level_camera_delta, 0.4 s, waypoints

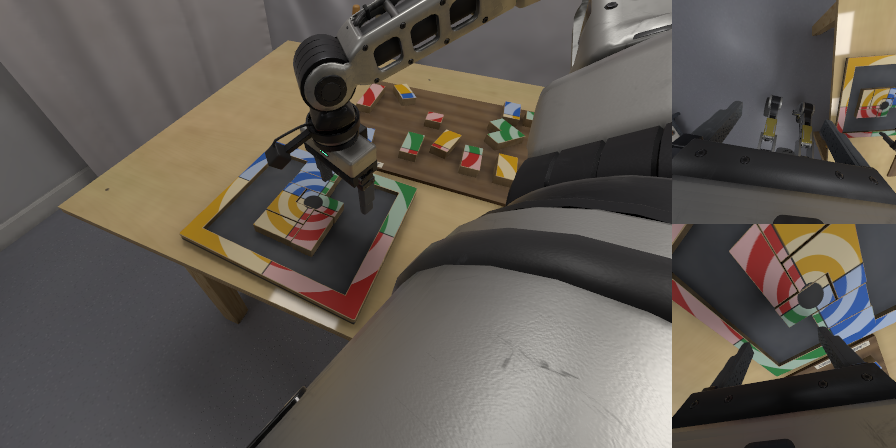R 17 354 357, 14 98 13, -65 -1 76, 91. L -327 123 87, 0 100 0, 70 0 72, 110. Base. Head -46 52. Camera 1191, 0 78 62, 100 0 0

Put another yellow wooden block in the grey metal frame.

R635499545495552507500 L500500500500500500500 B500500500 E501500
